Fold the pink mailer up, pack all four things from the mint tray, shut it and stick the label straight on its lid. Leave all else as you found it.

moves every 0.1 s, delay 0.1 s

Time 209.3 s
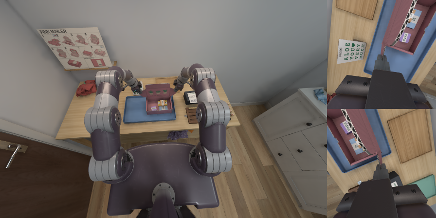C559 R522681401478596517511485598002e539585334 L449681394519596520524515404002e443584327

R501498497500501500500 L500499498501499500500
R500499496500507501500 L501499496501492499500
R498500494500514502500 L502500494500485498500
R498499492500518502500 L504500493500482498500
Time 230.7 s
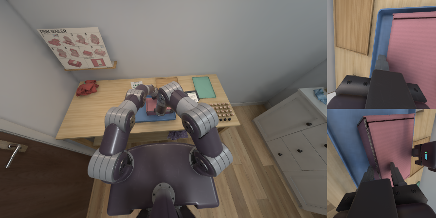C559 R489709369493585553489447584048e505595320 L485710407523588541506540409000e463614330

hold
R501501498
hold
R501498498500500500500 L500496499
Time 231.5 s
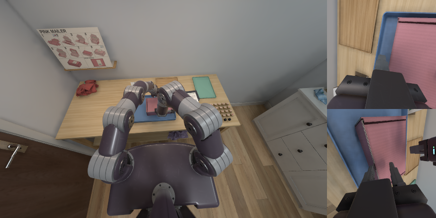C559 R493700369491579561491439578045e509587317 L481700407522590536511535407000e460605331

R552487502509501506500e542496502 L457481481492499498500
R556493503508501505495 L451488477492501497500
R559495503509500504500 L449491475493501496500
R559494503510500503497 L449490475494501496500
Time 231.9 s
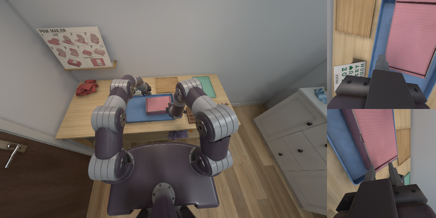C559 R516695370484570570496429570040e528586319 L461692398526593527512525404000e448595328

R559494502511501502500 L449490475494501496500
R559495502512501501497 L453491476495500496500
R559495502512501499500 L471495484
R559495502512501498500 L489498493
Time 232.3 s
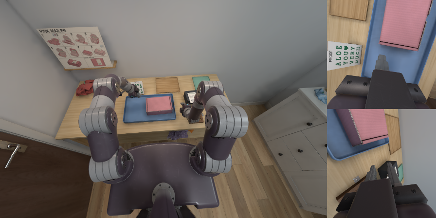C559 R541693372483557580498418558034e551591320 L444689389532592522513518403000e436591325

R559496503512501497500 L498499498499501500500
R557500504512501497496
R544512511510501497500
R529523517507501497500
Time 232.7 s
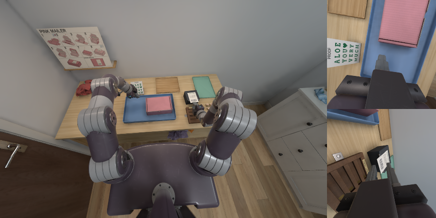C559 R563694375485543589495410543030e569601318 L443689389532593521513518402000e435591325

R513518512
R503507503501501499500
hold
hold
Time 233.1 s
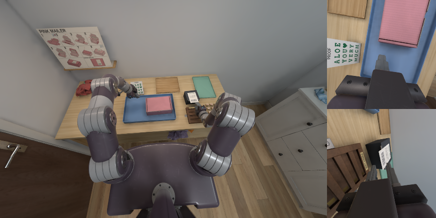C559 R567699378487541590494409540030e572607318 L443689389532593521512517402000e435591325

L500499499
R500499500
R500499501 L500499500
L500499500
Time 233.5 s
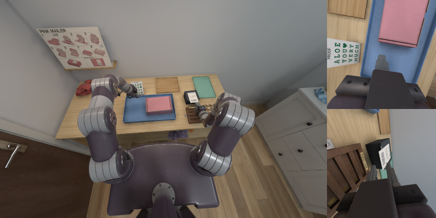C559 R567699379487541590494409540030e572607318 L443689389532593521512517402000e435591325

R499499500
hold
L499499499
hold
R499501505
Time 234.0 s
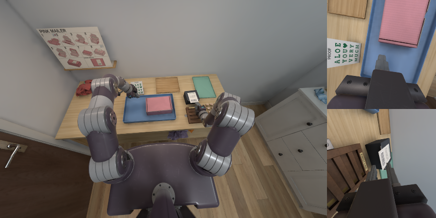C559 R567699379487541590494409540030e571607319 L443689389532593521512517402000e435591325

R498505517500499500500
R496507523
R496506522
R497504515
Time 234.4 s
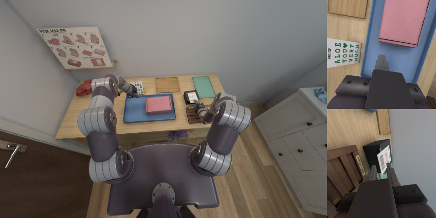C559 R566702387486541590494409540030e569611322 L443689389532593521512517402000e435591325

R499501506500500500500
hold
hold
R500499499500500500470
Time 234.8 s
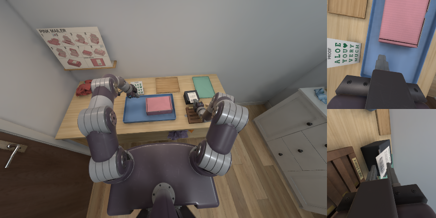C559 R566703389486541590494409540030e568612323 L443689389532593521512518402000e435591325

R499499499
hold
hold
hold
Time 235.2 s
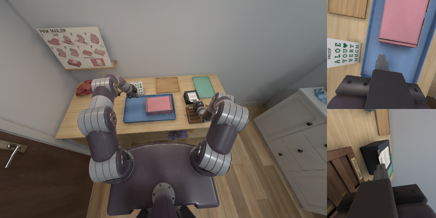C559 R566702390486540591494408539002e569612323 L443689390532593521512518402000e435591325

hold
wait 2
R500492493
R501481488
R502471479
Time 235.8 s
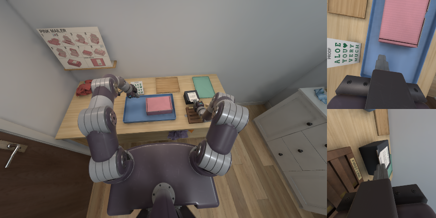C559 R566700388486540590494408540000e569607321 L443689389532593520512517402000e435591324

R501463477
R489465478
R473470483
R454482492499500501500
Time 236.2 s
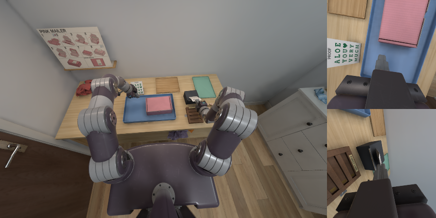C559 R563686380486541590494409540000e565592317 L443689390532593521512518402000e435591325

R441495499
R435501501499499500500
R435501501
R436501500500500501500
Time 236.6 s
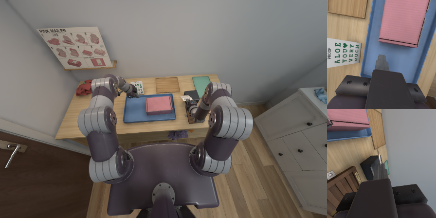C559 R539683379486542590494409542000e544590319 L443689389532593521512517402000e435591325

R437501500
R437501500
R437501500501500500500
R437501501501501500500
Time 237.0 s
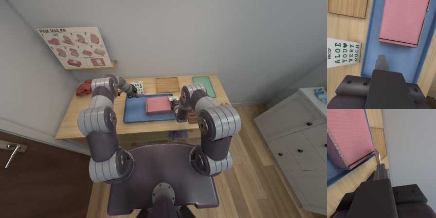C559 R512684380487542590495409542000e520592316 L443689389532593521512518402000e435591325

R441500501501501500500
R463500499
R488499498
hold
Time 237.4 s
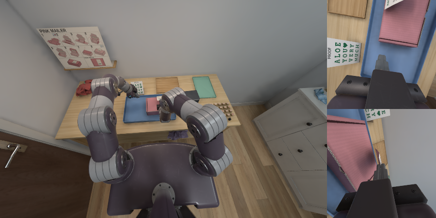C559 R492685380488541591495409541000e509594313 L444689389532592521513517402000e436591325

hold
hold
hold
hold
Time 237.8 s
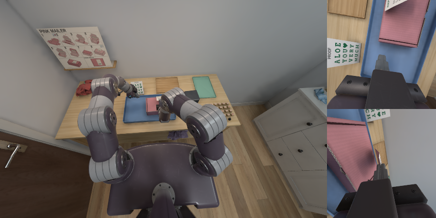C559 R492685380488541590495409541000e509594313 L443689389532593521512517402000e435591325

hold
hold
R502509497 L526503501
R502518494 L551507503
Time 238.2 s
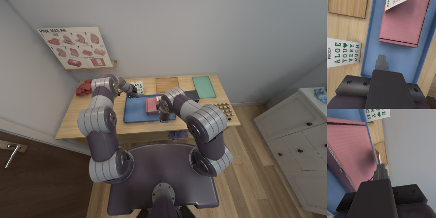C559 R493686380488541590495409541000e509596313 L447690390532592521512518402000e438591326

R503521492 L562509504
R503520491 L561508504
R502519490 L556508503500499500500
R501518490 L550510502
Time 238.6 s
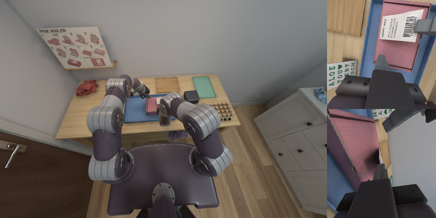C559 R493695376488541590495409541000e507604313 L472694392531593520513517402000e452595328

R501518491 L542511501
R501516492 L534512501501500499500
R500509495 L526513500
L519513499
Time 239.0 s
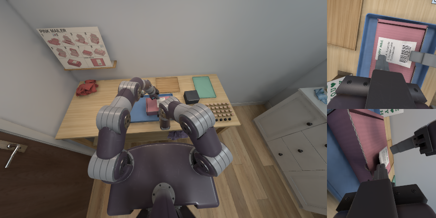C559 R493702374488541590495409541000e505610313 L487700393531593520513517402000e461601329

L511512499
L505511499
L502507498
R500499499
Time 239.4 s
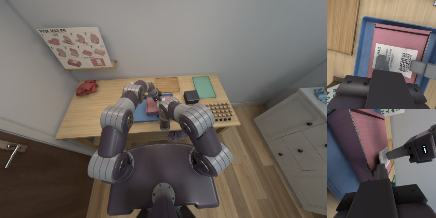C559 R493702374488541590495409541000e506610313 L490704393531593521513518402000e463605329

hold
hold
hold
hold
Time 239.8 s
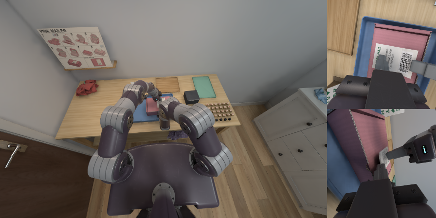C559 R493702374488541590495409541000e506610313 L490704393531593521513518402000e463605329

L501503498
L501504498
hold
hold
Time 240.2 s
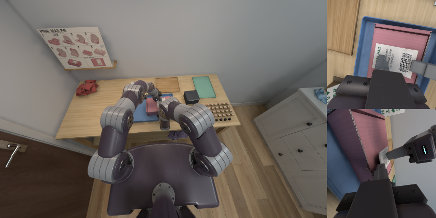C559 R493702374488541590495409541000e506610314 L490704393531593521513518402000e463605330

R500497499500500500510
R500495498500500500509
R501494490
R504495479501500500506
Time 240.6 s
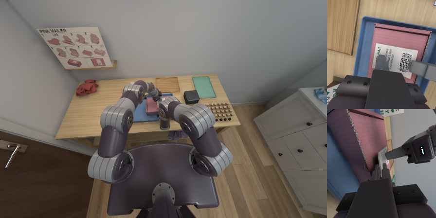C559 R493701372488541590494409541009e505609313 L490704393531593521513518402000e463605329

R510491477501501499500 L501503499
R518487480500502498516
R530479484500503495500 L501504499
R537475488501505493500
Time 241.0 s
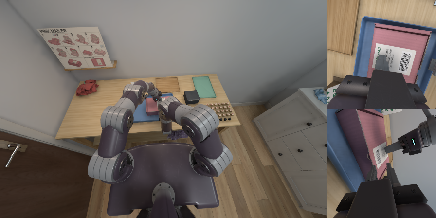C559 R501695364492541591492409541030e506602310 L490704393532593521513518402000e463605330

R526482494501504495500
hold
hold
hold
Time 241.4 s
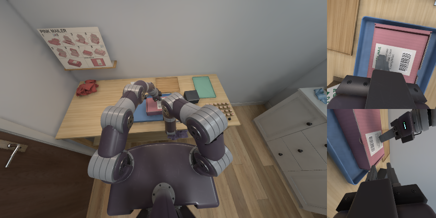C559 R507691363496541591489409540030e509598310 L490704394531593521513518402000e463605330

hold
hold
R513497506495498501509 L501496493
R526495511491496502517 L502489486
R531493513489496503500 L503491480
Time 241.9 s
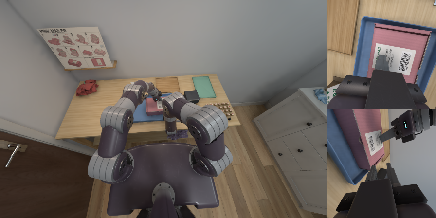C559 R511690364495545589489411544030e516594313 L490703391532593521513517402000e463601328

R531492512489496504526 L503498476
R530492511489496505500 L502506482
R527493511489497505500 L500509492
R517496508493498503500 L500500492499500500500
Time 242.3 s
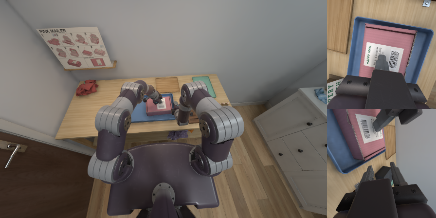C559 R523687370486558580492419558056e534584318 L491703384531593521513518402000e463599326

L501489487
R500498499 L502491478
L503499474
L502507482
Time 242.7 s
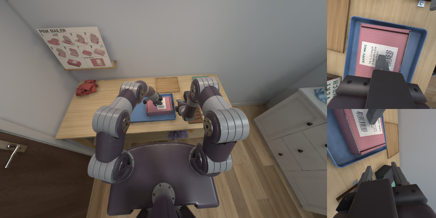C559 R526687371484561577492421561056e536583317 L492702377531593521513517402000e464594321

L500511494
L499509499
R500500500
L500502499
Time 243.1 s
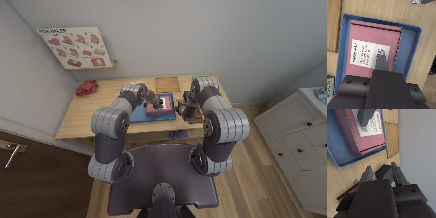C559 R526687371484561577492421561056e536583318 L492704375531593520513517402000e464596321

hold
hold
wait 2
R499499499
hold
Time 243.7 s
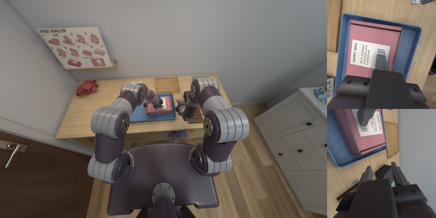C559 R526687371484561577492421561056e536583318 L492704375531593520513517402000e464596322

hold
hold
R499502506494501498506 L491485500500500501510
R498505511488503496511 L481470501499500502533
R498506511486503495500 L466474504498500502500
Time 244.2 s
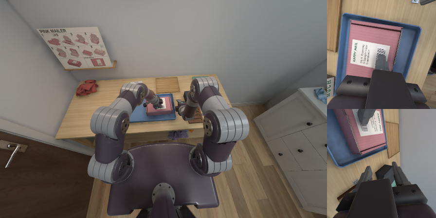C559 R526688373486566574491425565068e535581318 L489700375530593520513517402023e462590321

R498505510485502495505 L453489504496500503524
R498505512484501496500 L447497505496500503500
R498505512483501497506 L446499506496499503524
R497505512482499499500 L446499506496499503500
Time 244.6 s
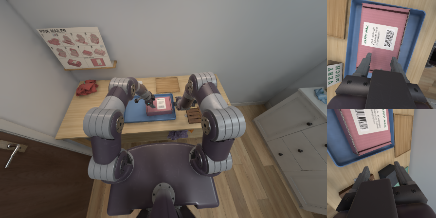C559 R526691379493582557489442581079e533579322 L471696377527595516513513402071e451588323

R497504510483498501500 L450499504496500503500
R501502506489499500500 L468499502497500502500
Re501503503
Re501502499
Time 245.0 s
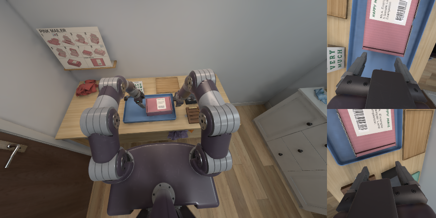C559 R525693382494592540487460591078e534579325 L454696378525596511513508401082e444590324

Re501503498
Re501503498
Re501503498
Re501503497
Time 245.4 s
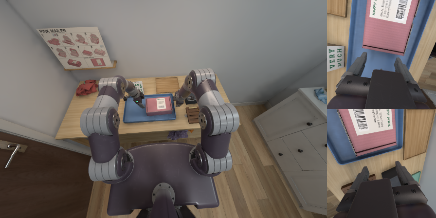C559 R525693382494591540487460591078e534579325 L454696378525596511513508401082e444590324

Re501503497
Re501503497
Re501503497
Re501504497
Re501504497
Re501504497
Re501504497
Re501504497
R500499500500500500505e500501501 L499500499500500500512
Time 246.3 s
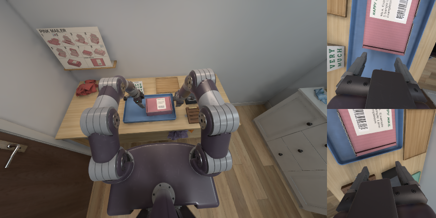C559 R525693382494591540487460591078e534579325 L454696378525596511513508401082e444590324

R500500504496499502500 L495506500
R499502507492498503500 L490512501
R498504508489497506505 L487517502499500500500
R496504510488496509500 L493522501
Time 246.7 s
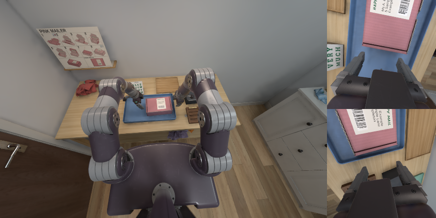C559 R525694385490595530487468594088e536582328 L451701379525596510513507401094e442594326

R499505510487497509506 L501527500
R501505511488498510500 L504520499
R500506512490498511500
R497512507492499508500
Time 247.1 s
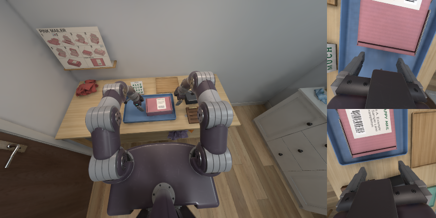C559 R524697390476596512486484598094e541591334 L451709379525596510513507401094e442601327

R495520501495500503500
R492525498496500501500 L500499499
R492526498496500500500
R495517498
